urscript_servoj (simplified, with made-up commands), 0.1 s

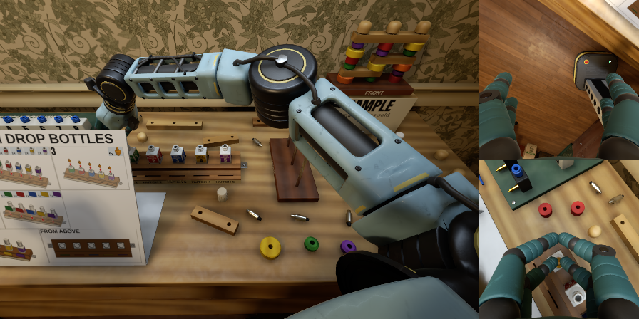R joints 101 8 -109 57 96 -49 112, 682 18 134, 50 28 -82, 49 -87 0, 0, tips 19 -7 130, 19 6 130, -19 8 131, -19 -9 131. L joints 31 116 -13 119 -61 96 -69, 329 405 241, 0 0 -100, 0 -100 0, 112, tips 19 66 131, 19 -66 131, -19 -66 131, -19 66 131. Torso joints 679. Base. Head -30 48. Camera 122 -37 518, 58 -34 -74, -51 -86 0
right: servoj([1.7612, 0.1321, -1.8973, 0.9950, 1.6719, -0.8528, 1.9601])
right: rq_move(255)
right: set_thumb([0.019, -0.007, 0.130])
right: set_index([0.019, 0.006, 0.130])
right: set_middle([-0.019, 0.008, 0.131])
right: set_ring([-0.019, -0.009, 0.131])
left: servoj([0.5389, 2.0247, -0.2325, 2.0810, -1.0619, 1.6672, -1.2106])
left: rq_move(0)
left: set_thumb([0.019, 0.066, 0.131])
left: set_index([0.019, -0.066, 0.131])
left: set_middle([-0.019, -0.066, 0.131])
left: set_ring([-0.019, 0.066, 0.131])
set_torso([0.679])
set_base([0.000, 0.000, 0.0000])
set_head([-0.5309, 0.8295])

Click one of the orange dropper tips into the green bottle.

right: servoj([1.7578, 0.1273, -1.8979, 0.9934, 1.6649, -0.8444, 1.9656])
right: set_thumb([0.019, -0.005, 0.129])
right: set_index([0.019, 0.003, 0.129])
right: set_middle([-0.019, 0.003, 0.129])
right: set_ring([-0.019, -0.004, 0.129])
set_base([0.000, 0.000, 0.0002])
